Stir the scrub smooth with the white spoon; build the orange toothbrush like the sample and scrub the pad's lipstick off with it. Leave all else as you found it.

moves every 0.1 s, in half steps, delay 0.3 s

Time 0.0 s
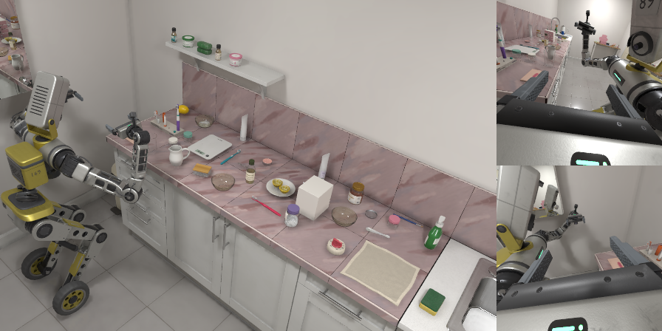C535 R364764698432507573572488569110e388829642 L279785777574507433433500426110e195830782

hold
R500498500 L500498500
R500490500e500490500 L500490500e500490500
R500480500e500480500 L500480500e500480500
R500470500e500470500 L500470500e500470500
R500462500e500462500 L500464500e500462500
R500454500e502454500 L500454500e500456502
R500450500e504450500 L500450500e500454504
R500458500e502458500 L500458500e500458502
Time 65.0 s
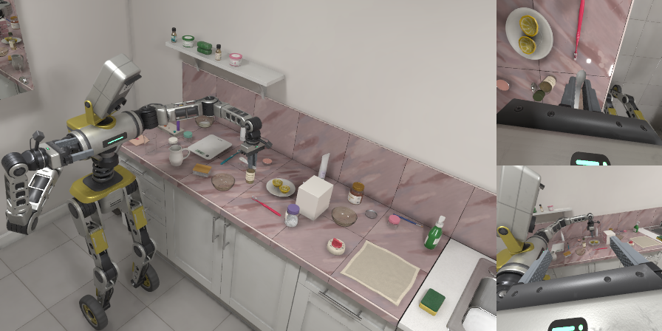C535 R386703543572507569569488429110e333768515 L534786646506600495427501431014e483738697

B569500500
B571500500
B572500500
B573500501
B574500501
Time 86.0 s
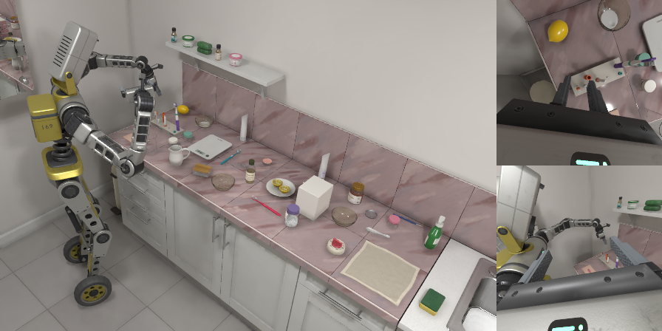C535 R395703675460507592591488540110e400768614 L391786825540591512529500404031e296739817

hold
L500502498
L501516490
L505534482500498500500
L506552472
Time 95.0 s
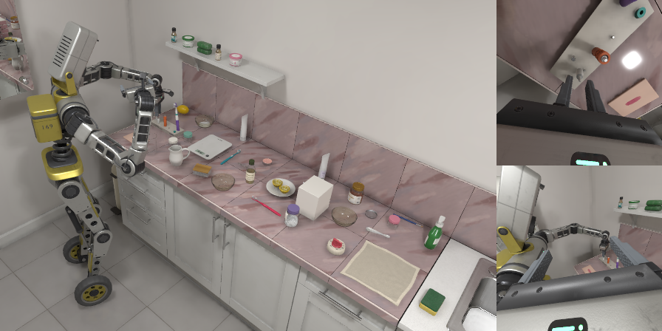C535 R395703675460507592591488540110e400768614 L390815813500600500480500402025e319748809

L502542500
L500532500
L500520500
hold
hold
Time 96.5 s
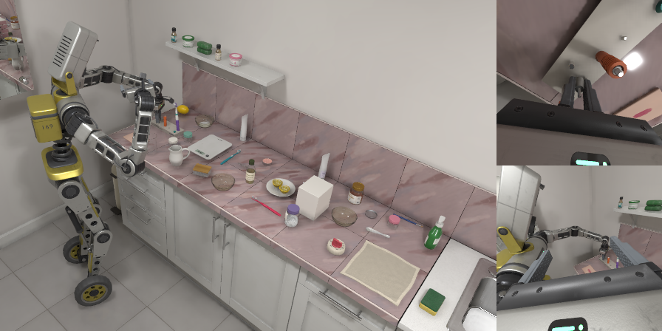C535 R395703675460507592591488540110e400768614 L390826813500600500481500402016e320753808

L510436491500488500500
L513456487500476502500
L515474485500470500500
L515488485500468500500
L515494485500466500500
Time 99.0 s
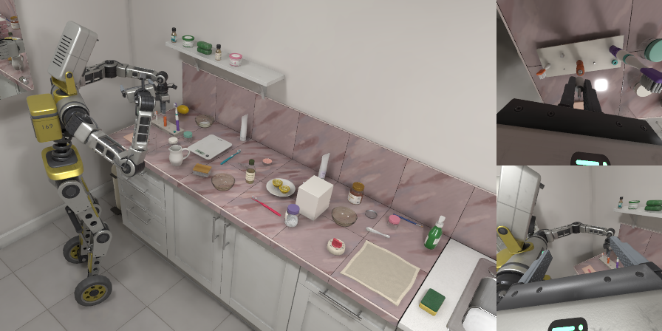C535 R395703675460507592591488540110e400768614 L401806804500600500549500413016e329744802

L500514500
L500510500
hold
L500510500500500500500
hold
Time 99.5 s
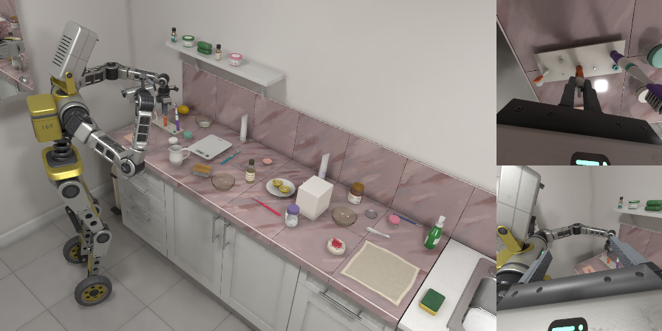C535 R395703675460507592591488540110e399768614 L402809804500600500549500413016e330745802

hold
R499522514504500506460 L498510500500542500500
R496546528511502513460 L498510500500586500500
R492568541515502519460 L500510500500602502500
R491580549517502521460 L500510500500604502500
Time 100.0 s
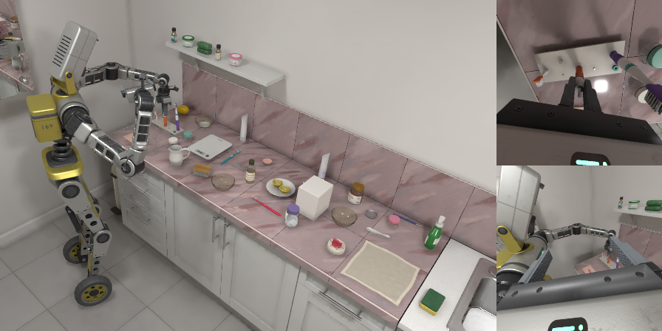C535 R394703675460506592591488540110e399771615 L402809804500600500546500411016e330746802

R491584551517502523466 L498510500500604500500
R491584551517502523500 L498510502500604500500
R491586551517502523500 L498510502500604500500
R491586551517502523500 L500510502500604500500
R493586550517502521500 L500510502502604500500
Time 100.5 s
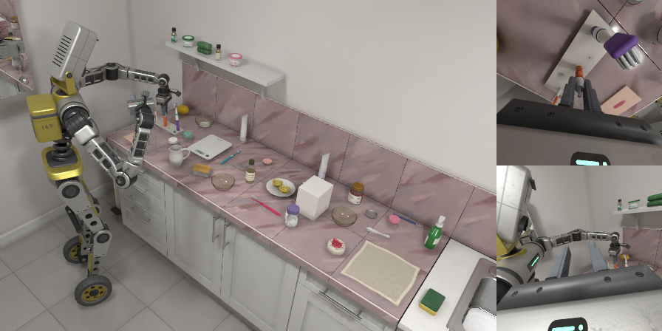C535 R392723687463485592593499537034e382799624 L402809804501600500456500410016e330746802

R493580547515502519500 L500510500502598500500
R496550530511500513500e434530534 L500510500500562500500
R499518512 L500510502500524500500
hold
hold
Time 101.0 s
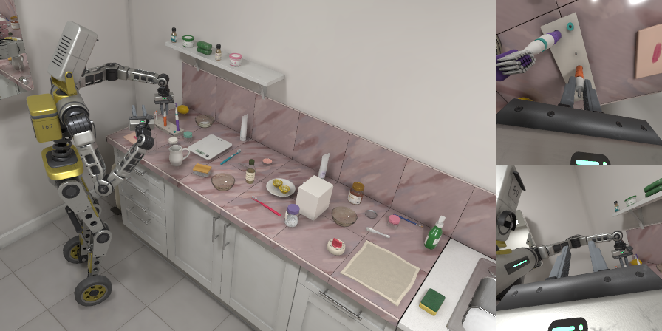C535 R390745699470463588592512537034e356815636 L402809804501600500402501479016e330747802

R502500500498500500500
hold
hold
hold
hold
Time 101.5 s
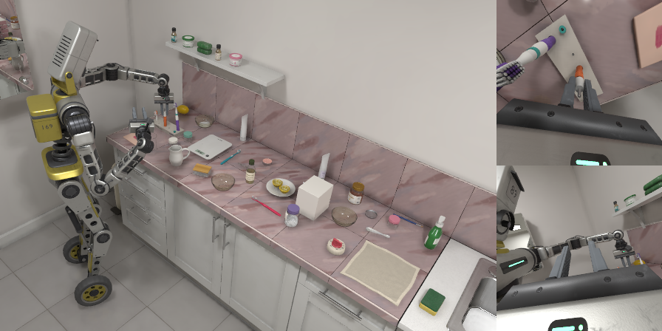C535 R389746700470463588592512537034e356815636 L402809804501600500401501484016e330747802

hold
R502500502
hold
R502502502
R502502502
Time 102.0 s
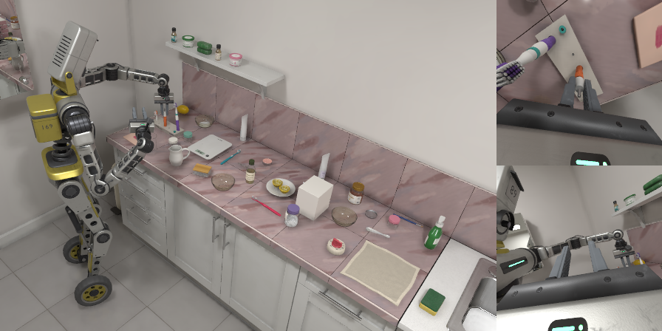C535 R390746700470463588592512537034e356815636 L402809804501600500401501484016e330747802

hold
R500506506502500502500 L500506500
R497536522509502510500 L498490500
R494570540515502519500 L498468500
R491584547517502523500 L498448496498500500500
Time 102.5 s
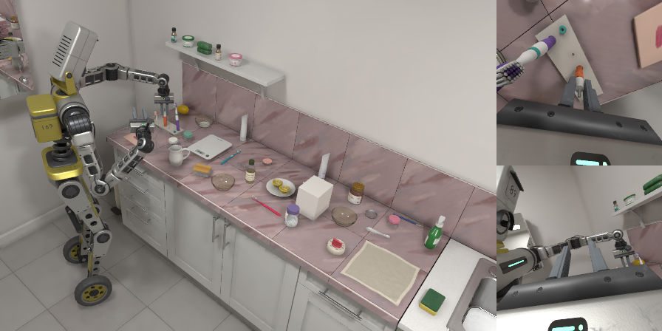C535 R390746700470463588592512537034e355815636 L402809804501600500401501484016e330747802

R491586547517502523500 L495444484494500500500
R493588548517502523500e428500532 L487446455482500499500
R491588549517502523500e450498509 L478448425472500498500e475482517
R491586547517502521500e471496492 L471448410466500498500
R493584545517502521500e486496499 L470448406462500498500
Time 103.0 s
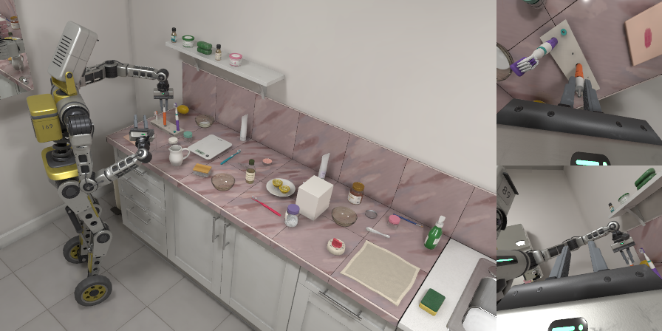C535 R388765711480446581590523538034e332818647 L401799802501600497401500484016e328742804

R496574538515502519500e496500504 L472448405462500498500
R496560530511506509500e506502500 L470450406462500498500
R497532516509532475500e506500500 L470448404462500498500
R500510506507562440500e504500498 L470446404462500498500
R500500502506578424500e502500498 L470446406462500498500
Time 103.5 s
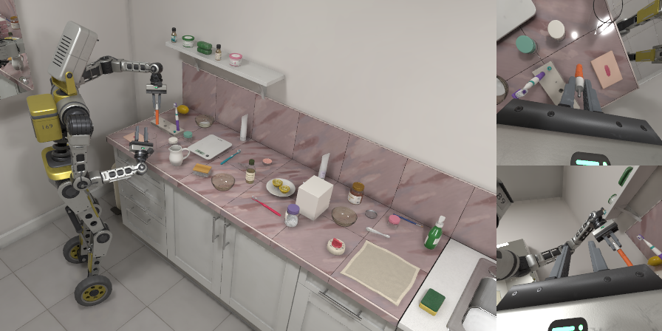C535 R386787722493430572585534541034e328818647 L393785777503594465401498484016e320740809

R500500500505580422500e502500496 L473448409464500496500
R500500498505580422500e498500502 L475454421468500498500
R500500500506574426500e496500506 L480464439474502500500
R500500500503546452500 L490480467486502499500
hold
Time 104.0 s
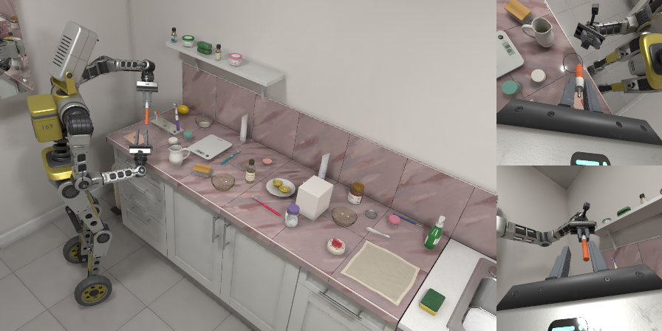C535 R386789724495429570596478484034e329818647 L385770752505577436401495486016e316743811

R502500500500502498500
L500500500
R500500500
hold
hold
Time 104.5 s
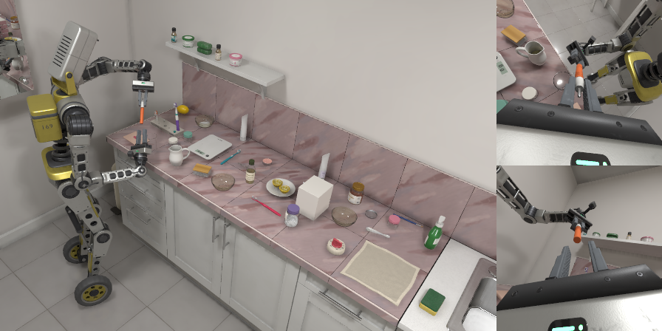C535 R386789724495429571578453459034e328818647 L383767746505571430401494487016e315744811

hold
hold
R498500500
hold
hold
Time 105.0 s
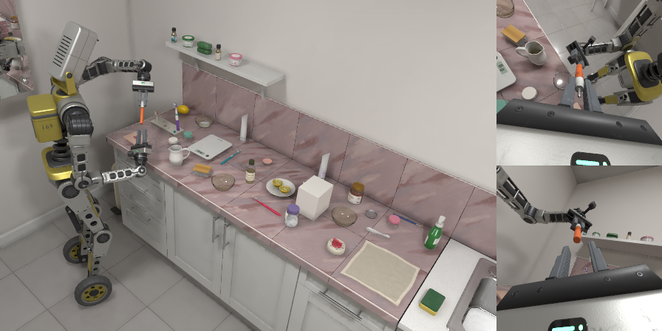C535 R386789724495429571578453459034e328818647 L383767746505571430401494487016e315744811

hold
R489482487 L493488482
R479464475 L484476465
R474456473500502500500 L479470457
R477458479502502502500 L482472461
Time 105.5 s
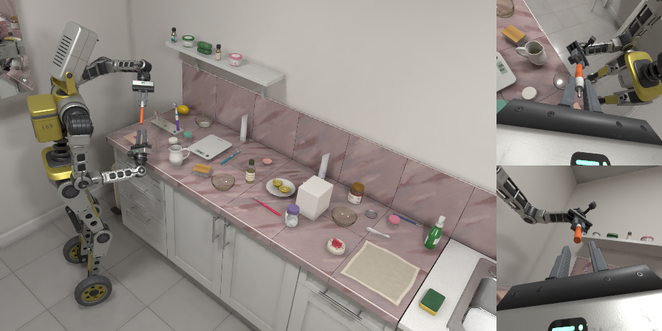C535 R386789724495429571578453459034e327817647 L383767746505571430401494487016e316743811

R486464499 L489484479498500500500
R493468516e506502496 L498494492
R498470526e516504499
R499474524e510502507
R499484514
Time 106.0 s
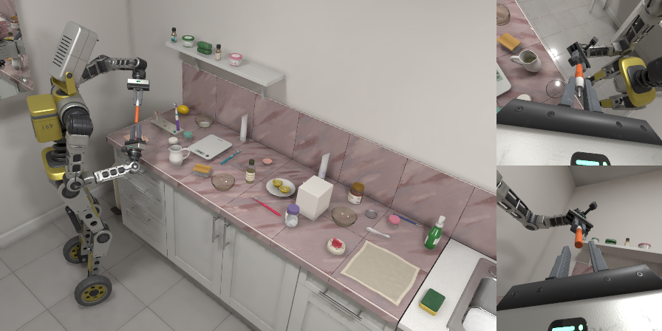C535 R380778720496429570578454458034e322817643 L379761737505571430401494487016e316741811

R498496506
hold
R500500500500500500466
hold
hold
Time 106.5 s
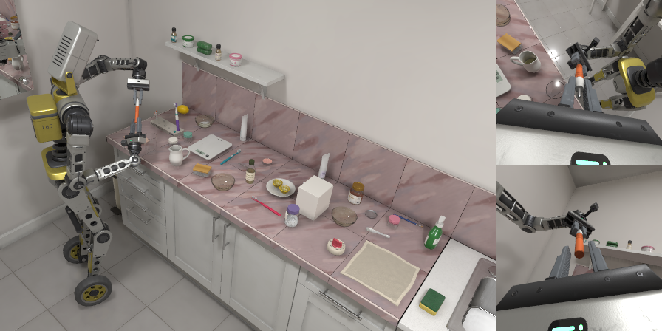C535 R380774724496429570578454458034e323817644 L379761737505571429401494487016e316741811

hold
hold
hold
R500500500498468530500 L500500500501512488500
R500500500496436562500 L500500500502524474500
